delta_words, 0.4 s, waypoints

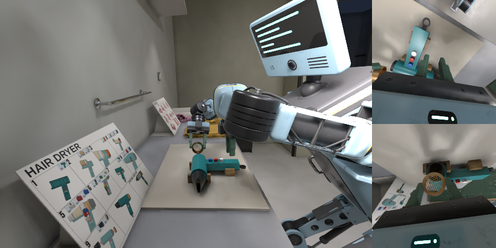R 40 315 849, -9 74 -67, 99 10 -3, 54. L 163 288 697, 1 100 -1, 13 -1 -99, 26. Base. Camera 424, -1 23 97, 100 5 0

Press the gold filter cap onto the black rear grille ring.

R right 7 down 44 near 2 tipnear 2 cw 3 tipright 5 close 10 L right 11 down 47 away 50 tipaway 1 cw 12 B500500500
